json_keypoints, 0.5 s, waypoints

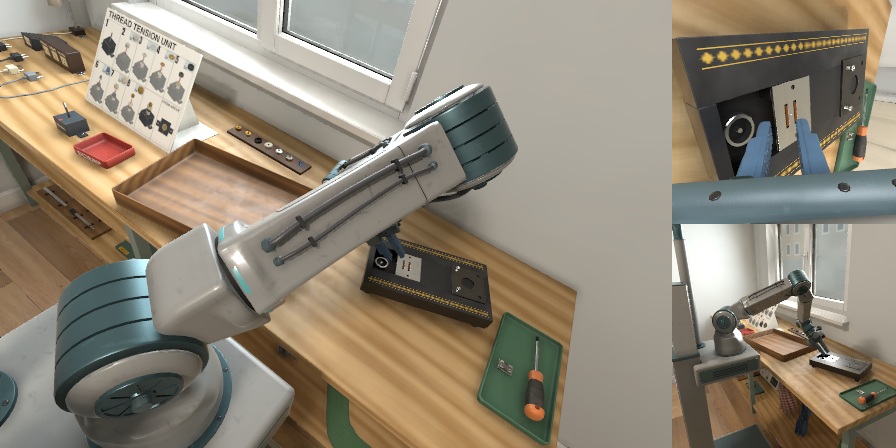R 581 -105 77, 25 -66 -71, 24 -66 71, 22. Base. Camera 3 -196 662, 66 29 -69, 55 -81 18
{"arm": {"points": [551.3, -26.1, 162.3, 576.1, -91.4, 62.4, 586.5, -119.5, 92.4]}, "base": [0.0, 0.0, 0.000]}

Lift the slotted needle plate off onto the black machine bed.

{"arm": {"points": [558.7, -46.2, 139.7, 583.6, -111.4, 39.8, 594.1, -139.6, 69.9]}}
